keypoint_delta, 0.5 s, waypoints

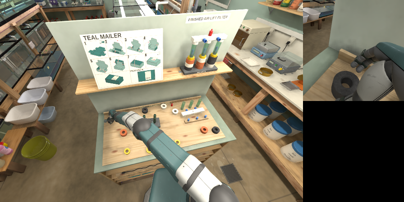R -352 880 552, -42 90 -4, -26 -8 96, 69, tips 15 5 124, 21 89 125, 4 89 126. Base. Head 14 49. Camera 1808, 0 76 65, 100 0 0

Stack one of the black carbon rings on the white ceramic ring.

R495516501499501498497499506t500500500i500501500m500500500 B500500500
